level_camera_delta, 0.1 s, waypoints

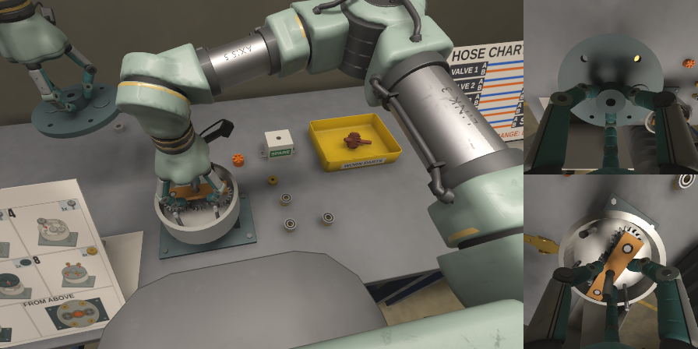R -129 419 285, -1 100 8, 18 8 -98, 41, tips 0 -20 147, 27 19 146, -27 19 146. L -372 308 426, 0 100 0, 76 0 65, 33, tips 0 25 145, 22 -12 146, -21 -12 146. Camera 568, 0 79 61, 100 0 0

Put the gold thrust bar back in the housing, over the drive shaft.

R501506500500500500485t500514494i502492499m498493499 L501497500500501500485t502472485i466524472m529516480
